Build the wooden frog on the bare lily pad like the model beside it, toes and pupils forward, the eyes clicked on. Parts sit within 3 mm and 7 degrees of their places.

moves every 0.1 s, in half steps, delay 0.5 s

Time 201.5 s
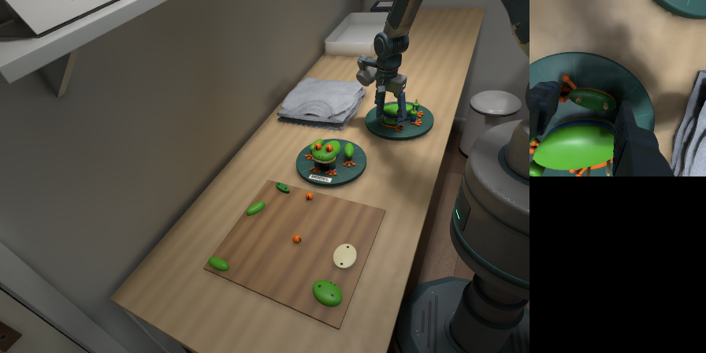C541 R571668503494600505427492568064e594524453

R409478444500502502500
R409486442498502502500
R407492442498504502500
R407496442
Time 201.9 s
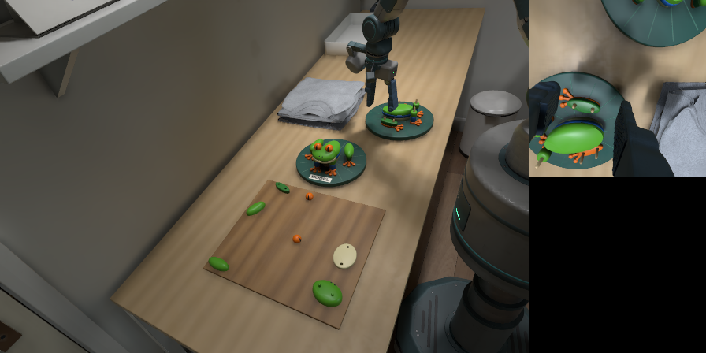C541 R559654496494600506427492568064e591515442

R407498442500502502500
R409498440500502502500
R407496442500502502500
R407498442500502500500
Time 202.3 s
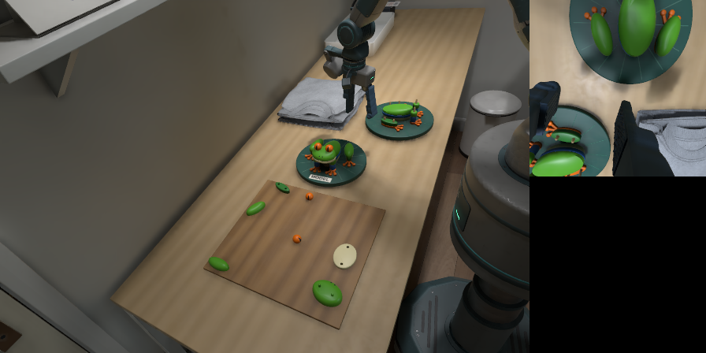C541 R540650485494600506429492570064e582514434

R407498442500502500500
R407498442500504502500
R409498442
R409498442500502502500
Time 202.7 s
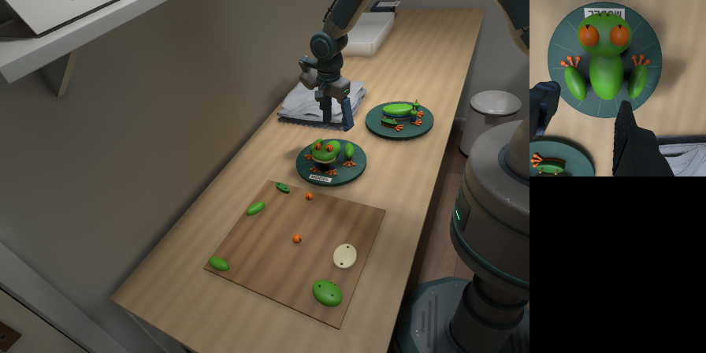C541 R520650473494600506431492572064e572516427

R409500442500502502500
R413516446500504502500
R424536454
R453564470
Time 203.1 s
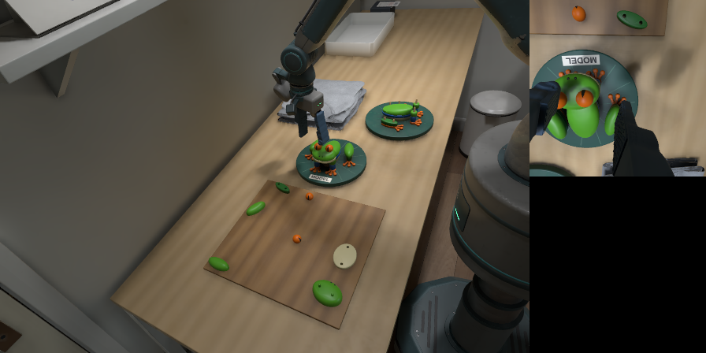C541 R503650463495600506432492573064e562520421

R483580487498502502500
R502570498
R504546502500502502500
R504522500
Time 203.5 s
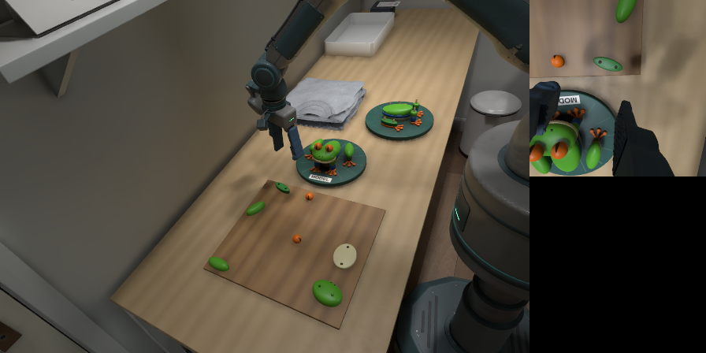C541 R481651449495600507434491574064e552527415

R502510500
R502500500
hold
hold
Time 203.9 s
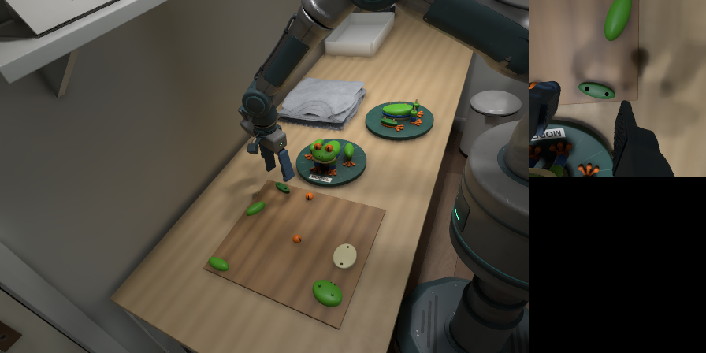C541 R475666446495600506435492576064e544538415

hold
hold
hold
hold
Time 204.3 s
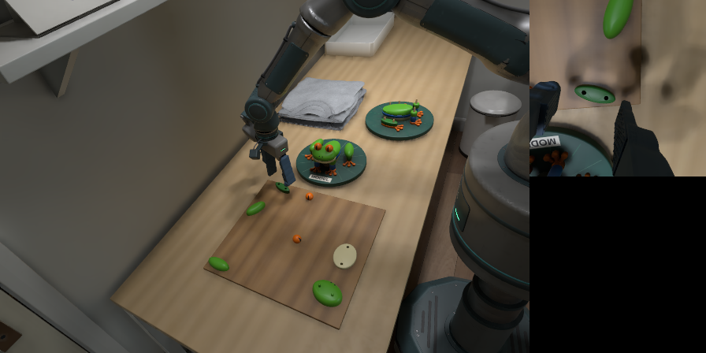C541 R475669446494600506435491576064e542540416

R502508500500500500503
R500522502
R500534502
R500538502
R500534500
R502528498
R502520498
R502514500
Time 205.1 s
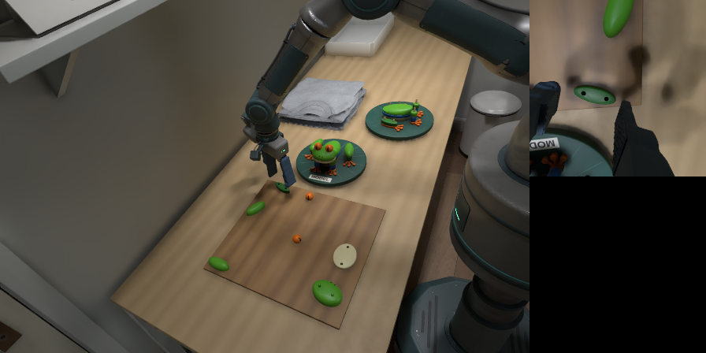C541 R475672446494600506435492576064e542541416

R502508500
hold
hold
R502496498500500500488
